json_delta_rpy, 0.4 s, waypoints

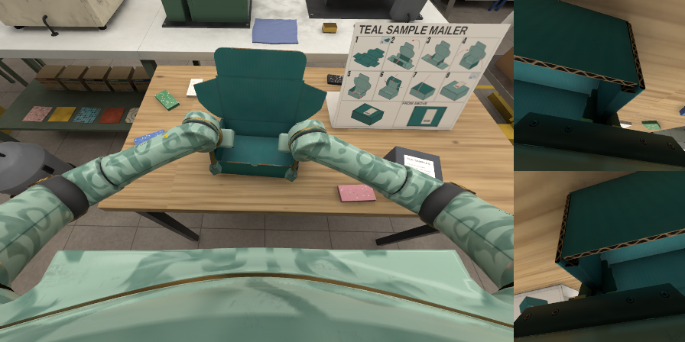R 475 -119 886, 55 -5 -84, 10 100 1, 10. L 496 114 885, 53 -4 -85, 8 100 0, 9. Base. Head 0 62. Camera 115 0 1389, 47 0 -88, 0 -100 0

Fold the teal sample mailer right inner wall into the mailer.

{"right": {"position": {"x": 2.0, "y": 0.7, "z": 7.3}, "rotation": {"roll": 0.5, "pitch": -2.0, "yaw": 0.0}, "grip": 0.23}, "left": {"position": {"x": 2.0, "y": -1.1, "z": 3.3}, "rotation": {"roll": -0.5, "pitch": -2.5, "yaw": 0.5}, "grip": 0.24}, "base": {"forward": 0.0, "left": 0.1, "turn_left": 0.0}, "head": {"pan": -0.1, "tilt": -0.1}}
